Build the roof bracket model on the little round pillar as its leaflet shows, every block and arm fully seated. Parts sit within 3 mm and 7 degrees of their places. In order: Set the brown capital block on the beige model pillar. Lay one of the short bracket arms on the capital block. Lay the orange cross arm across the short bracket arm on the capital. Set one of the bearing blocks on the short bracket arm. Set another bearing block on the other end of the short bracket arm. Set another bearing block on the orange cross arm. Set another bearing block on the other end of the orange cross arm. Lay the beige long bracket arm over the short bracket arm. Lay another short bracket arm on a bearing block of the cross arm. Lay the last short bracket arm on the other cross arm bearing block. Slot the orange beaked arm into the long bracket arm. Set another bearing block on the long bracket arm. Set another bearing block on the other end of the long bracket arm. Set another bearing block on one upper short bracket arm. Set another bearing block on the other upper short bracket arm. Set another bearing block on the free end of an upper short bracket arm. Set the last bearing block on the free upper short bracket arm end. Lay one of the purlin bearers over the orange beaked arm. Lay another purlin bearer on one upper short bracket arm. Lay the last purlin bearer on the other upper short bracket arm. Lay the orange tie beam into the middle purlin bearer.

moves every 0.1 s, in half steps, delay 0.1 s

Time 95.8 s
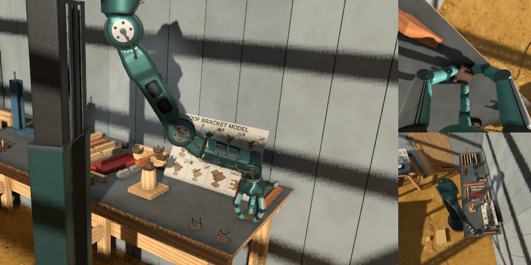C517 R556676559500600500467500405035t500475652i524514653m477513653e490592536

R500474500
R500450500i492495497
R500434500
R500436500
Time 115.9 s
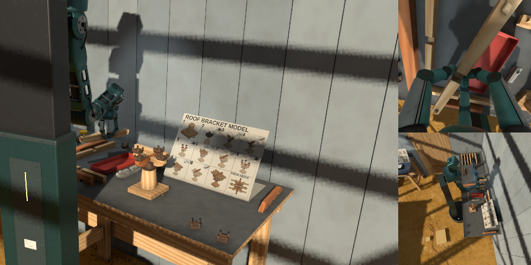C517 R400648679499600502567502426013t500473653i508505649m493504652e393603603

R563466415500540500500i501494499m507488494
R563464415500540500500i501494499m507489494
R563466415500538500500i501494499m507489494
R565466415499538498500i501494500m507489494
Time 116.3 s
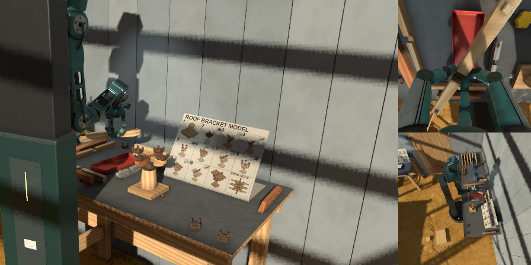C517 R412640662499600503544504410013t500473653i509505649m493504652e389604590

R565466415499538498500i501494499m507489494
R564464416499538498500i501494499m507489494
R564464416500538500500i501494499m507489494
R565464415500540500500i501494499m507489494
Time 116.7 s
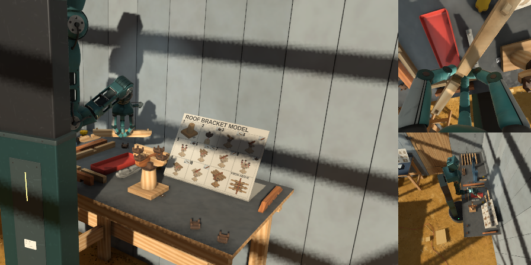C517 R425633644500600504518504402013t500473653i509505649m493504652e385604584

R564466414499540498500i501494499m507489494
R565466415497538500500i501494499m507489494
R565464415499538498500i501494499m507489494
R567464414499538498500i502494499m507489494
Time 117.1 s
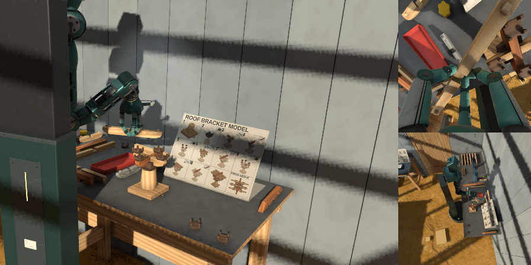C517 R438625627501600505491505401014t500473653i509505649m493504652e384604586

R564468414499538498500i502494499m507489494
R564484416500538500500i501494499m507489494
R560510422500538500500i501494499m507489494
R545538441497532500500i501494499m507489494
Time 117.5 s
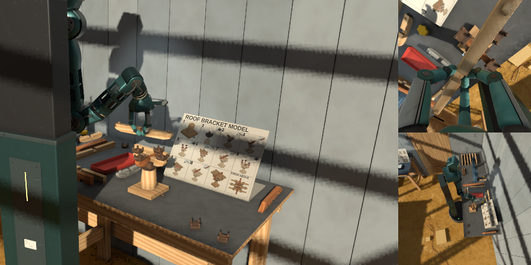C517 R451619610502600506465506407014t500473653i509505649m493504652e392604587

R525558470497520500500i501494499m507489494
R508554491499510498500i501494499m507489494
R500532500i501494499m507489494
Ri501494499m507489494
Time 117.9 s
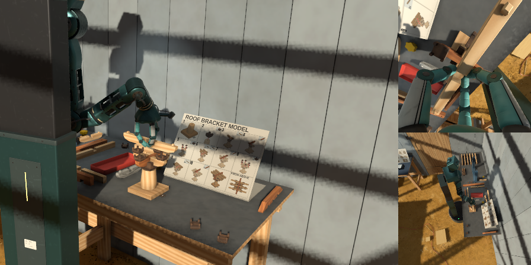C517 R457629602502600505450506414014t500473653i509505649m493504652e389604587

Ri501494499m507489494
Ri501494499m507489494
Ri501494499m507489494
R500500500i501494499m507489494
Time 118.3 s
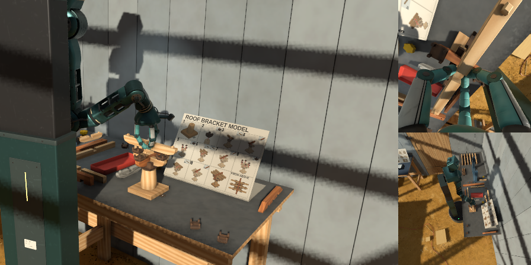C517 R457630602503600505450506414014t500473653i509505649m493504652e388604587

R500504500497502500500i501494499m507489494
R502508499i501494499m507489494
R503508500497502500500i501494499m507489494
R502506499i501494499m507489494
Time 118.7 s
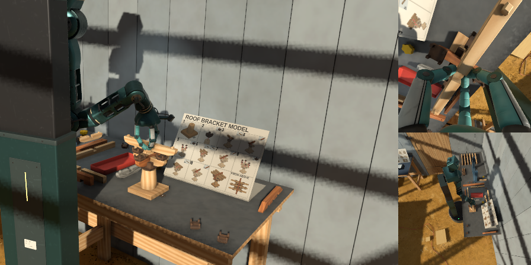C517 R457631602504600503449505414014t500473653i509505649m493504652e387604587

R500506500i501494499m507489494
R500506500i501494499m507489494
R500506500i501494499m507489494
R500506500i501494499m507489494
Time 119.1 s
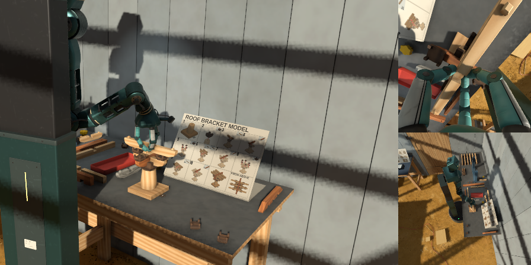C517 R457632602504600503449504414014t500473653i509505649m493504652e387604587

R500506500i501494499m507489494
R498506501i501494499m507489494
R498506501i501494499m507489494
Ri501494499m507489494
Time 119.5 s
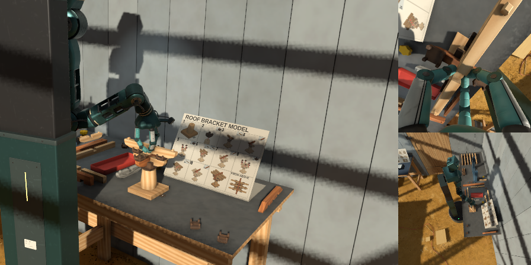C517 R457634602504600503449504414014t500473653i509505649m493504652e386604587

Ri501494499m507489494
R500500500i501494499m507489494
Ri501494499m507489494
Ri501494499m507489494
Rt500496500i503502500m497502500
Rt500496499
hold
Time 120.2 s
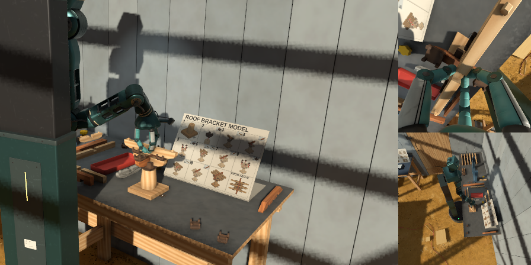C517 R457634602504600503449504414015t500472653i509505649m492504652e386604587

Rt500496499i503502500m497502500
R500500500t500495500i503502500m497502500
Rt500497501m497502500
Ri505503501m496502500
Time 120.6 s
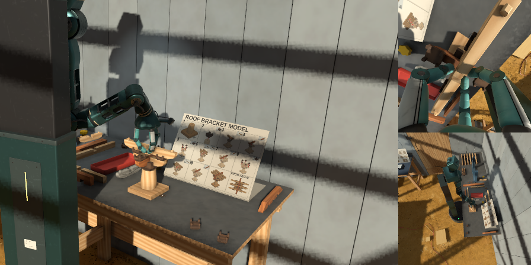C517 R457634602504600503449504414024t500467652i513507649m488507652e386604587

Rt500501500i504502502
Ri502501502
Ri500500501
Ri500500501
Ri500500501
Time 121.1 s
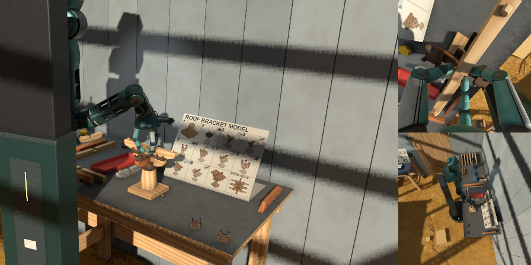C517 R457634602504600503449504414031t500467652i517510652m485509652e386604587

hold
R500496500
R500478500
R500458500
R500446500
R500448500
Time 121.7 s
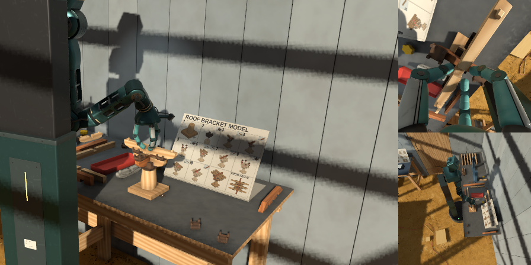C517 R457628602504600503449504414031t500467652i517510652m485509652e388604587

R500466500
hold
hold
hold
R497490535498498501500t500501500i511506500m487507500
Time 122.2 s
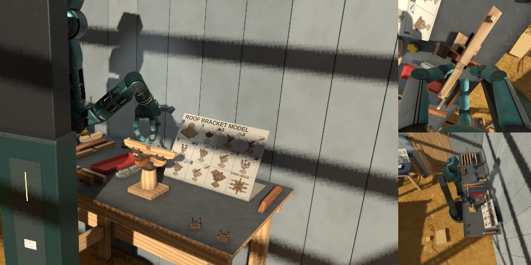C517 R457623602504600503449504414031t500467652i517510652m485509652e392604587

R495482571t500500501i512507500m486508500
R495484596497496502500t500499500
R494496605498496504500t500499500
R493510607498496504500
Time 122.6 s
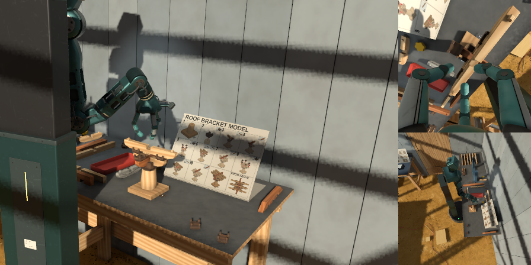C517 R456620613503600501450502413048t500467653i527516652m473516652e395604588

R492522606500496503500
R492528606501496502500
R491530604501496502500t500501500
R492532603500496500500
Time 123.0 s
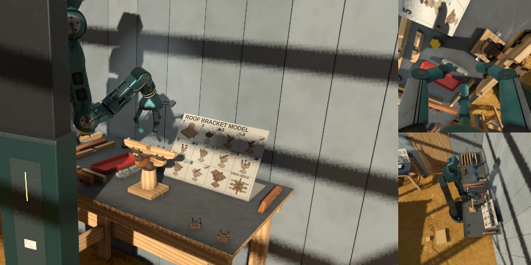C517 R455624635500600500453500412051t500466653i529517652m471517652e399603593

R492534603500496500500
R494534605503496500500
R494536602503496500500
R497540599
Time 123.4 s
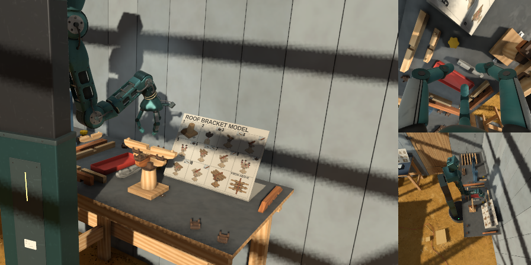C517 R453630657500600499455499411050t500467653i529517652m471517652e403602601

R502546596502498499500
R514556588
R525566580
R538576564502504499500
